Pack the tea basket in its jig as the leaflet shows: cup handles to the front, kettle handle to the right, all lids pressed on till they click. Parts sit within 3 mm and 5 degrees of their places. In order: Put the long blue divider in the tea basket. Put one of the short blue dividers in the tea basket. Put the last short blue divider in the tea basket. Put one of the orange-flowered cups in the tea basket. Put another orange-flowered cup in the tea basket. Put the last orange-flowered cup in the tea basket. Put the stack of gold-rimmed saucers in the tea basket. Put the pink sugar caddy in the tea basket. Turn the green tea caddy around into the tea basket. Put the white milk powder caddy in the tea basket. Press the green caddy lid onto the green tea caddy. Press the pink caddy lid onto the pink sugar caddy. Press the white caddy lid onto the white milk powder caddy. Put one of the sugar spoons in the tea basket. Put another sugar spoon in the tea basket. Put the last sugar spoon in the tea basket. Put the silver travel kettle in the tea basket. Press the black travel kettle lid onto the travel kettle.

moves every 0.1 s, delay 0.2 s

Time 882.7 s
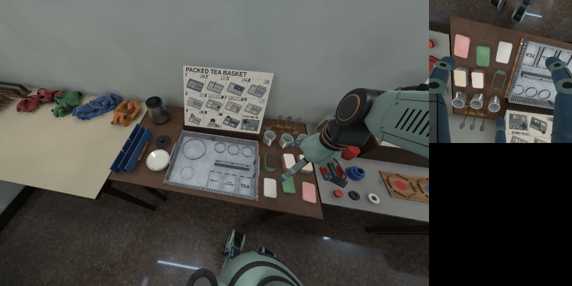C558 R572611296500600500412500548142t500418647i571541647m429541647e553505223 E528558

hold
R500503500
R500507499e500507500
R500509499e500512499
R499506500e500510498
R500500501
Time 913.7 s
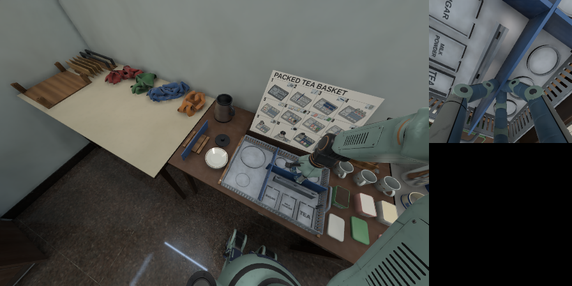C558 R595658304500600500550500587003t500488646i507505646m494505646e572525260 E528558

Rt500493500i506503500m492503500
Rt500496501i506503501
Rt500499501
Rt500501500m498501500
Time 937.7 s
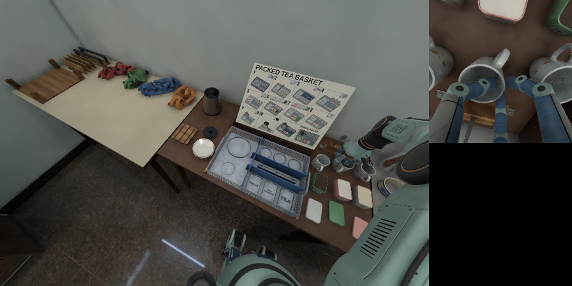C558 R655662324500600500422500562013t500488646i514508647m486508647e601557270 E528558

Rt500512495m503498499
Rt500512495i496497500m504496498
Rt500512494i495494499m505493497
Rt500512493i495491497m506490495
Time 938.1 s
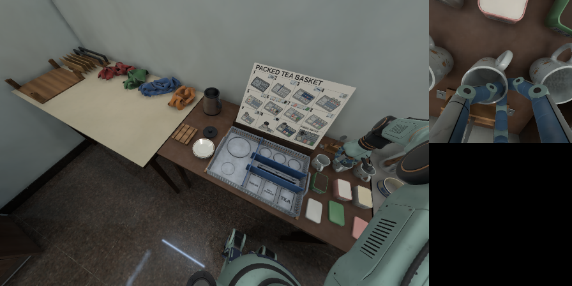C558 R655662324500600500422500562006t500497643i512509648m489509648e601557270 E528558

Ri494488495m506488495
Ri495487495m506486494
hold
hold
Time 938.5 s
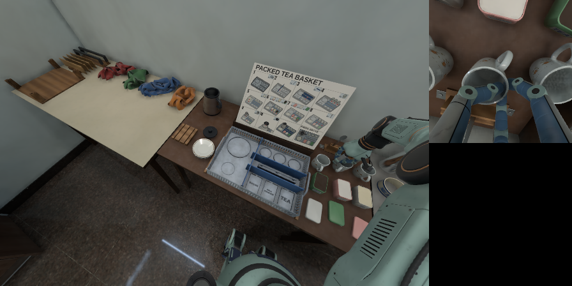C558 R655662324500600500422500562004t500497644i511508648m488508648e601557270 E528558

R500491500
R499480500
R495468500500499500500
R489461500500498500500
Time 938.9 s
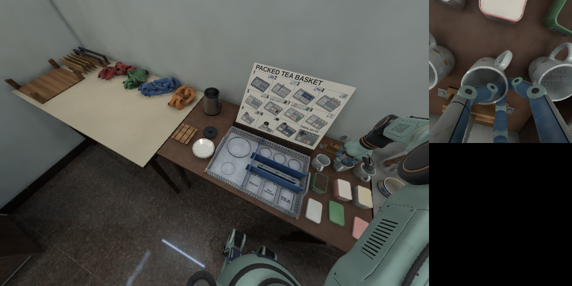C558 R655658324500600500422500562004t500497644i511507648m488507648e601555269 E528558

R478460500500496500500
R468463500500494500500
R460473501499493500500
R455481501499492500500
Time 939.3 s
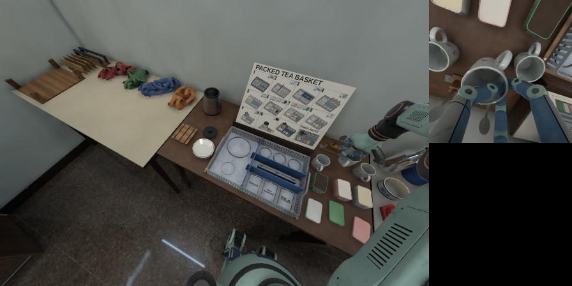C558 R646642324500600501418500558004t500497644i511507648m488507648e593542266 E528558

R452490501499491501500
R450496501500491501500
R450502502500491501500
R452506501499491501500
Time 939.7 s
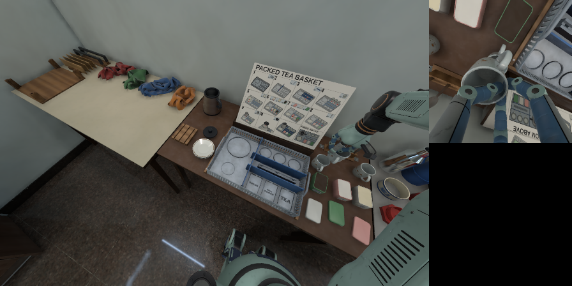C558 R625637325500600500411500547004t500497644i511507648m488507648e581531263 E528558

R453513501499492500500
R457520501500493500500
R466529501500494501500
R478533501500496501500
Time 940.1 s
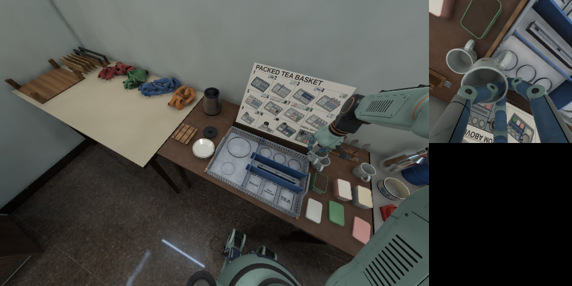C558 R605642326501600500406501535004t500497644i511507648m488507648e573528263 E528558

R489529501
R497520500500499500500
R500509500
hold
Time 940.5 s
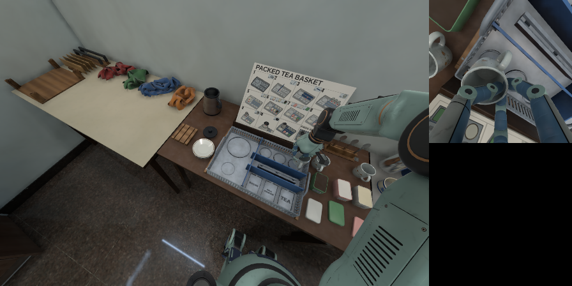C558 R599654326500600499405500531004t500497644i511507648m488507648e573532268 E528558

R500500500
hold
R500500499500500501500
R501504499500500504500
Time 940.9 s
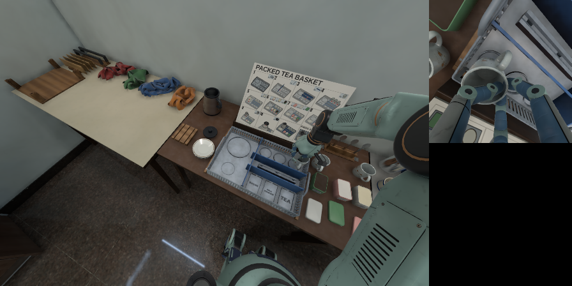C558 R599655326500600500405500531004t500497644i511507648m488507648e573533269 E528558

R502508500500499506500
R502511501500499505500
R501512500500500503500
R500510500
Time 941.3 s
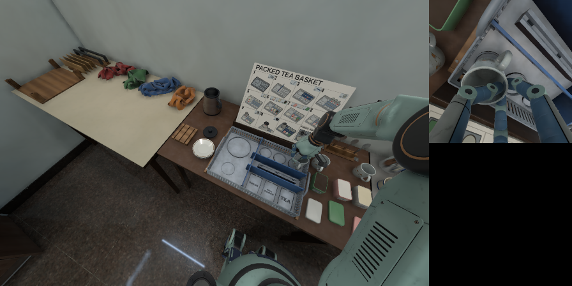C558 R599658326493600499405494531004t500497644i511507648m488507648e576535270 E528558

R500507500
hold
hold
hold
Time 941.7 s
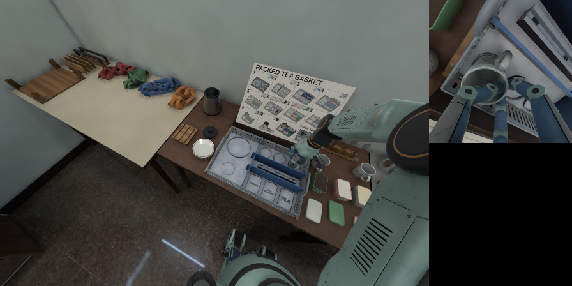C558 R599661326492600500405493531004t500497644i511507648m488507648e577537271 E528558

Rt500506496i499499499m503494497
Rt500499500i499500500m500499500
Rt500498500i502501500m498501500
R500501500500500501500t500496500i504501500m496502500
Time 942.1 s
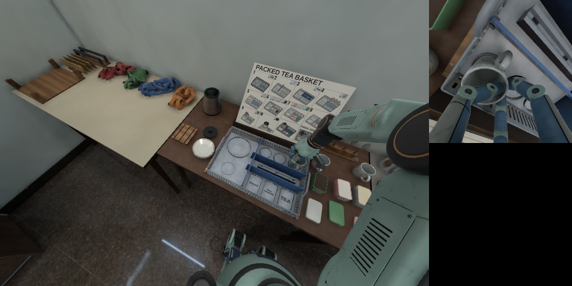C558 R599661326492600500405493531006t500496644i511509648m488508648e577537271 E528558

Rt500490501i507502499m493503499
R500501500500500500500t500487502
R500500500t500490502i502500499m498500499
Rm501499500
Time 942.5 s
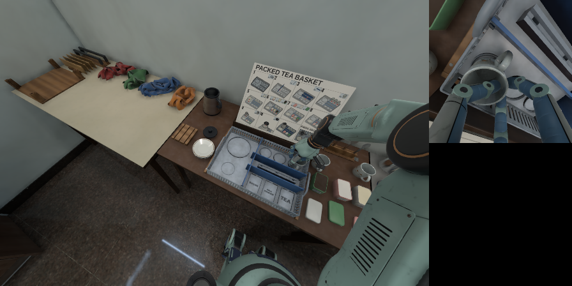C558 R599662326491600500405492531020t500486645i516510648m483511647e577537271 E528558

hold
hold
R499499500
R498499500
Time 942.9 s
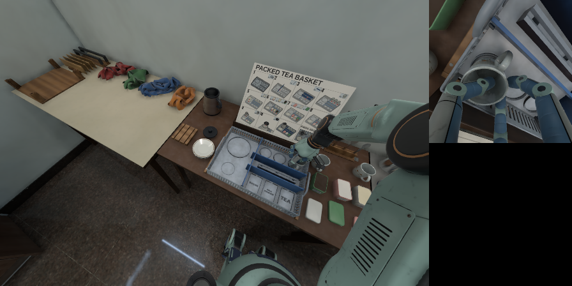C558 R599662326492600500405492531022t500481646i517510647m483510647e577537271 E528558

R498500501
hold
hold
hold
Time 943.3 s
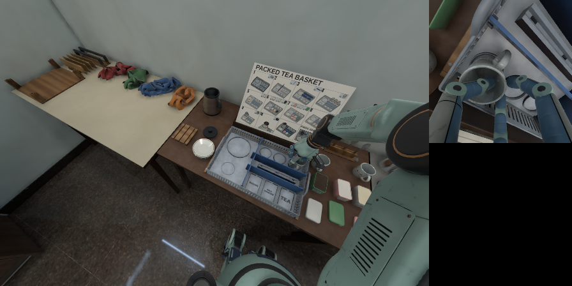C558 R599661326492600500405492531022t500481646i517510647m484510647e577537271 E528558

R500491500
R500480499
R504469499
R510462498500499500500
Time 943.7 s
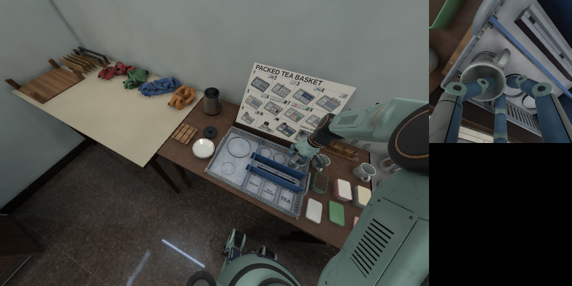C558 R599657326492600500405492531022t500481646i517510647m484510647e576535269 E528558

R525469496500498499500
R540481493500497499500
R547492492500496499500
R549497492500496498500
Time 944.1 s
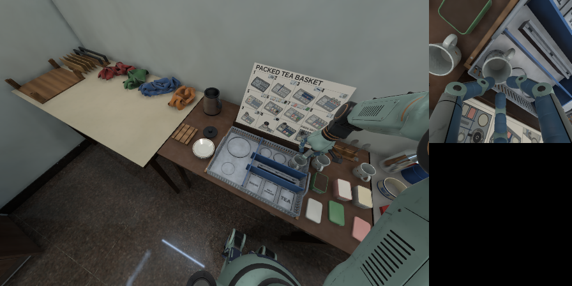C558 R609644324493600500404493528022t500481646i517510647m484510647e578530264 E528558

R549499492500496498500
R549500491500496498500
R550501491500496498500
R549501492500496498500
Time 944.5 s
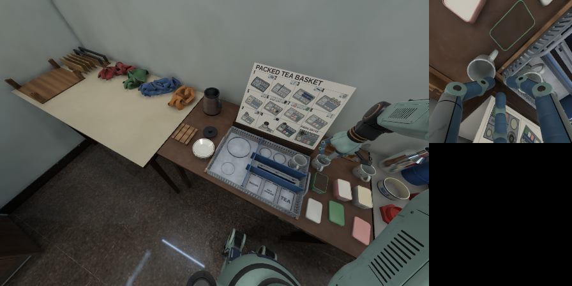C558 R631644320495600500403495522022t500481646i517510647m484510647e587535263 E528558

R549500492500496498500
R549500492500496498500
R549502492500497497500
R549504492500497497500
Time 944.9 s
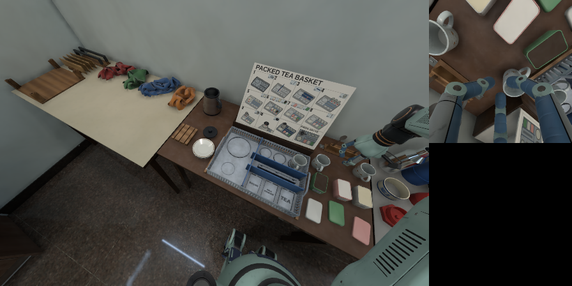C558 R652644317497600500401497516022t500481646i517510647m484510647e597543263 E528558

R544509493501496498500
R538513493
R525515496500498499500
R512514498
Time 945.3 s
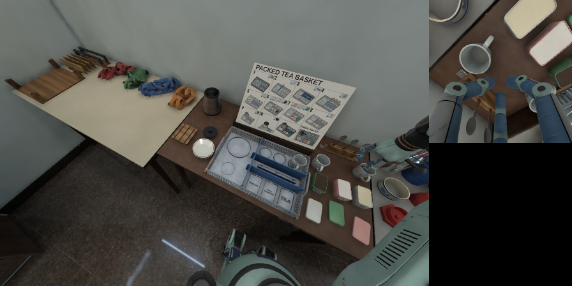C558 R672647313499600500401499511022t500481646i517510647m484510647e608555263 E528558

R504509500
hold
hold
hold
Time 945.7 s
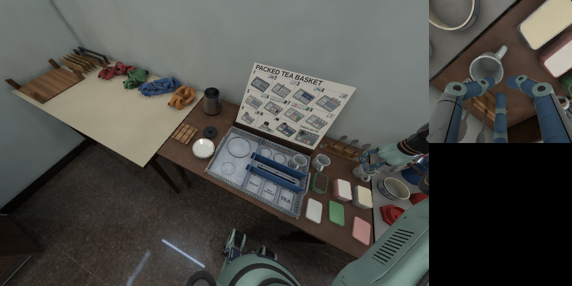C558 R675651312499600500401499510022t500481646i517510647m484510647e610559263 E528558

hold
R500507500
R500514500
R499519500
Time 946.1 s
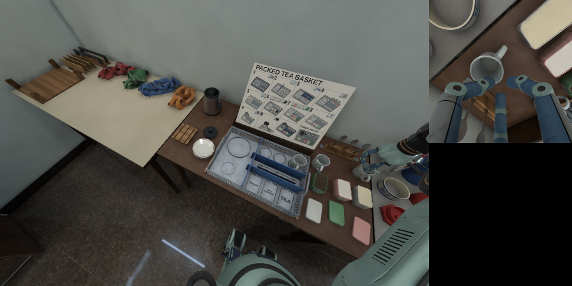C558 R675652313500600500401500510022t500481646i517510647m484510647e610560263 E528558

R499521500
R500518500
R500513500
R500507500
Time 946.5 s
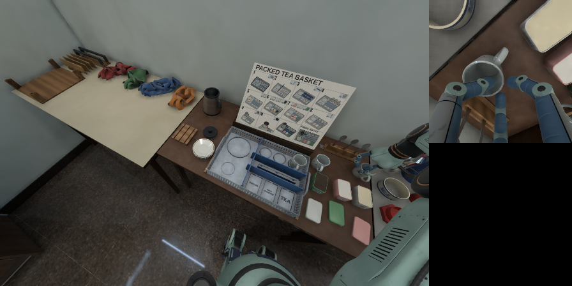C558 R675660312499600500401500510022t500481646i517510647m484510647e611564264 E528558

hold
hold
R500500500t500506501i495497500m505497500
Rt500512497
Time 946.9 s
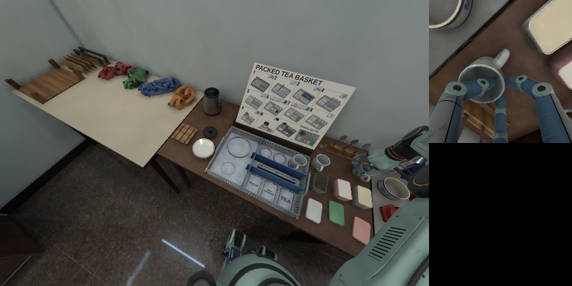C558 R675662313500600500401500510022t500481646i517510647m484510647e612565265 E528558

Rt500513496i494497500m506497500
Rt500514493
Rt500513494
Rt500512495i498498499m503497499
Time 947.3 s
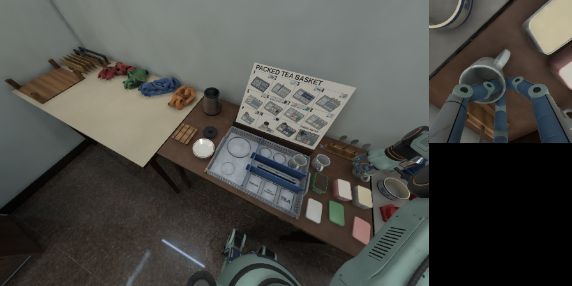C558 R675662313500600500401500510006t500493644i511507648m489508647e612565265 E528558

Rt500511495i497495497m504494497
Rt500512494i497492496m504491496
Rt500512493i497490496m504489495
Ri496487495m505487495
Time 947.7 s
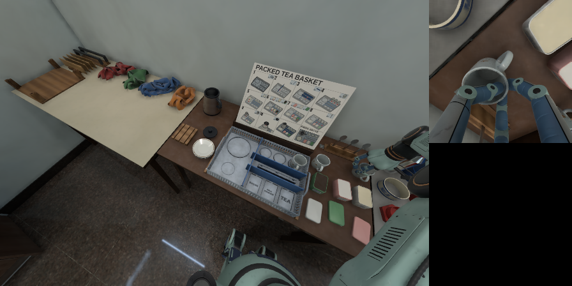C558 R675662313500600500401500510005t500497643i511509647m489509648e612565265 E528558

Rt500512493i494487494m506487494
hold
R500498500
R500489500
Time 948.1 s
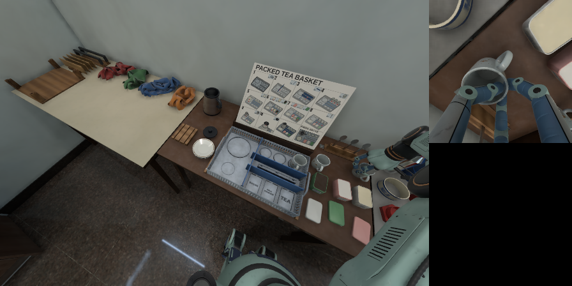C558 R675662313500600500401500510004t500497644i511508647m489508647e612565265 E528558

R498479500
R494466501500501499500
R488458503
R476458506500502500500
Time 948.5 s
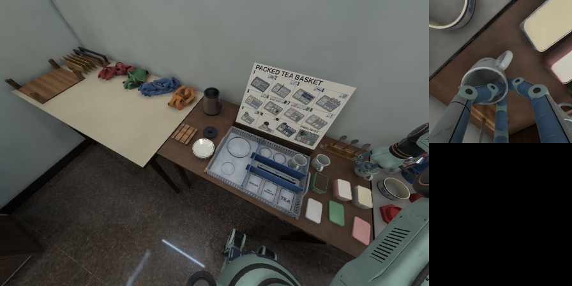C558 R674654313500600500401500511004t500497644i511508647m489508647e609559263 E528558

R466464508
R458474509500502501500
R453484511500503501500
R450493512499504501500
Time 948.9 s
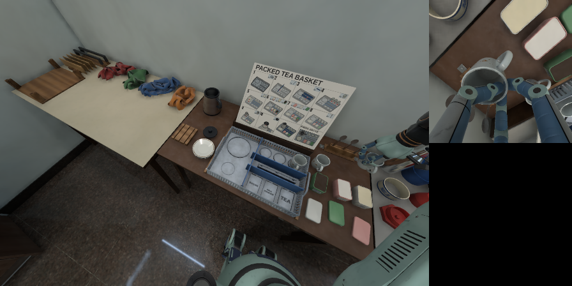C558 R660638316500600501401500513004t500497644i511508647m489508647e599544262 E528558

R449497512499504500500
R449499512500503500500
R449499512500503501500
R449499511500503501500
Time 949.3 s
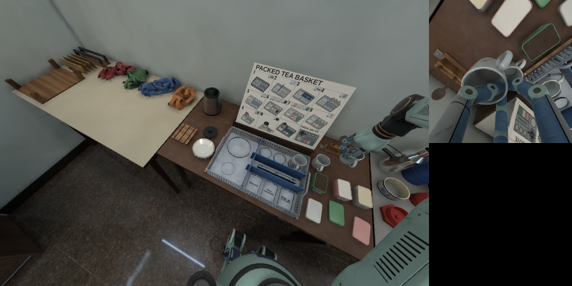C558 R638636322501600500402501519004t500497644i511508647m489508647e587534262 E528558

R449500512500503501500
R449500512500503501500
R449500512500504500500
R449501511500504500500
